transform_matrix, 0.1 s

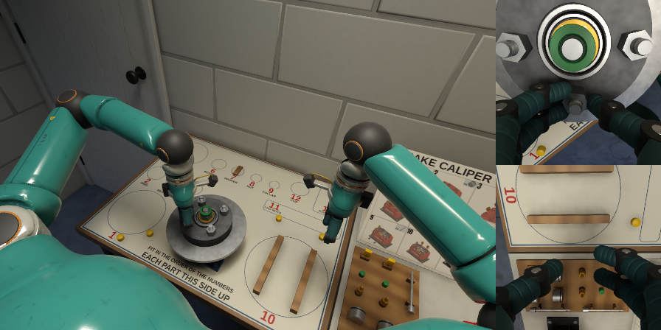R 420 -265 212, -1 0 -100, 100 3 -1, 28, tips 0 -23 145, 12 22 147, -12 22 146. L 353 70 130, 0 0 -100, -75 -66 0, 13, tips 0 16 145, 12 -14 146, -12 -16 146. Base. Camera 21 -227 710, 68 28 -67, 42 -91 5
right matrix: -0.026 1.000 -0.014 0.420 1.000 0.026 -0.001 -0.265 -0.001 -0.014 -1.000 0.212; gripper: 0.028; thumb: 0.000 -0.023 0.145; index: 0.012 0.022 0.147; middle: -0.012 0.022 0.146
left matrix: 0.664 -0.748 0.004 0.353 -0.748 -0.664 0.002 0.070 0.001 -0.004 -1.000 0.130; gripper: 0.013; thumb: 0.000 0.016 0.145; index: 0.012 -0.014 0.146; middle: -0.012 -0.016 0.146
base: 0.000 0.000 0.000

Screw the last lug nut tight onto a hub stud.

right matrix: -0.025 1.000 -0.014 0.420 1.000 0.025 -0.001 -0.265 -0.001 -0.014 -1.000 0.212; middle: -0.012 0.021 0.146
left matrix: 0.235 -0.972 0.004 0.352 -0.972 -0.235 0.000 0.072 0.001 -0.004 -1.000 0.130; gripper: 0.000; thumb: 0.000 0.008 0.142; index: 0.012 -0.008 0.143; middle: -0.012 -0.009 0.144
